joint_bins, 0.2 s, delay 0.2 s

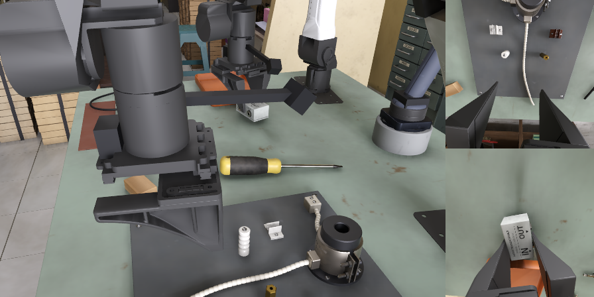R joints 26 0 126 55 90 90, 267 -151 830, 0 -1 -100, 90 44 0, 42. L joints 1 27 74 82 90 -1, 398 294 911, -4 -1 -100, 2 100 -1, 75. Camera 424 581 1157, -11 -86 -51, -99 13 0

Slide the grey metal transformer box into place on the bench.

128 128 133 123 127 142 218 128 128 128 128 128 128 255
